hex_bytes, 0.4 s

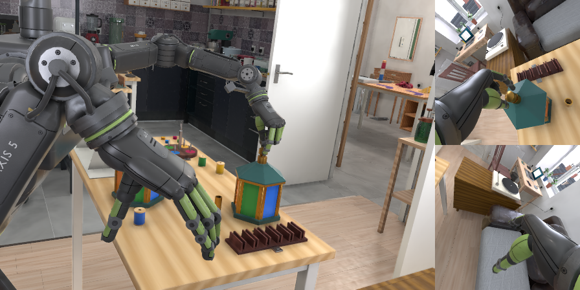R -45 254 443, 0 100 0, 100 0 4, 96, tips 15 -12 123, 21 106 124, 4 106 125, -13 107 122, -28 104 102. L 173 344 1161, 0 100 -1, -69 0 73, 6, tips -3 -33 125, 32 -64 125, 7 -45 70, -10 -41 63, -21 -41 56. Base. Camera 1356, 3 29 96, 99 -10 0

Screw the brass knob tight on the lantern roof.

8017FA7FD8008008000008008008008008008008008008008008008008008008007FE8047FE800800800D628D38157FA73F7E97FC800800800800800800800800800800800800
